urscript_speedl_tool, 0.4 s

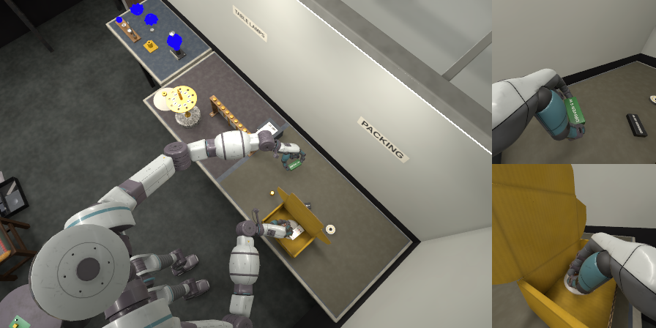R 182 1656 275, 52 75 42, 80 -26 -54, 4, tips 22 43 153, 30 60 152, 6 74 155. L 236 1587 589, 25 86 -45, -89 2 -46, 43, tips 22 -14 152, 22 -100 148, 9 -56 79. Base. Camera 1711, -2 94 35, 100 2 0

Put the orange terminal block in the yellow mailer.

speedl(in_tool([-0.012, -0.005, 0.021, 0.00, 0.00, 0.00]), a=5) # right
rq_move(255) # right
set_thumb([-0.003, -0.012, 0.004]) # right
set_index([0.000, 0.008, 0.004]) # right
set_middle([0.000, 0.004, 0.000]) # right
speedl(in_tool([0.000, 0.000, 0.000, 0.00, 0.00, 0.00]), a=5) # left
rq_move(196) # left
set_thumb([0.000, 0.000, 0.000]) # left
set_index([0.000, 0.000, 0.000]) # left
set_middle([0.000, 0.000, 0.000]) # left
set_base([0.000, 0.000, 0.000])
